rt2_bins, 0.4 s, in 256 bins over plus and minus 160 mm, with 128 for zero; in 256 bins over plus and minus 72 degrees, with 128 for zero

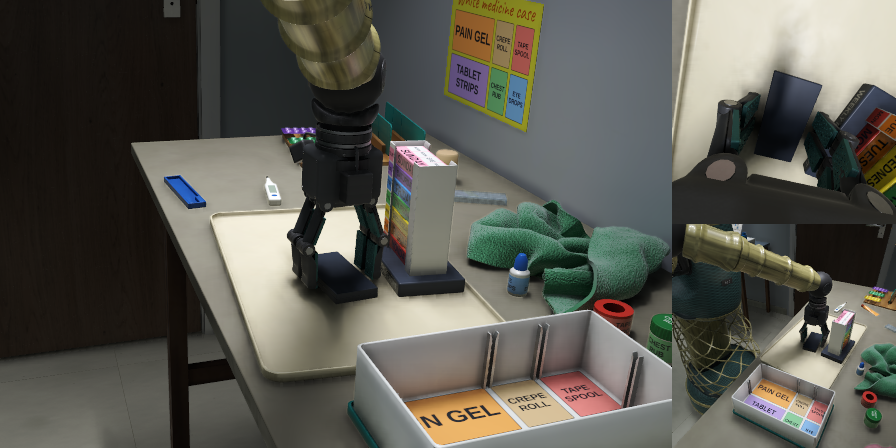R 687 37 25, 0 0 -100, 96 29 0, 70. Camera 555 -831 419, 14 92 -36, 99 -13 5

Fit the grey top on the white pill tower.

0 128 128 127 128 128 128 146
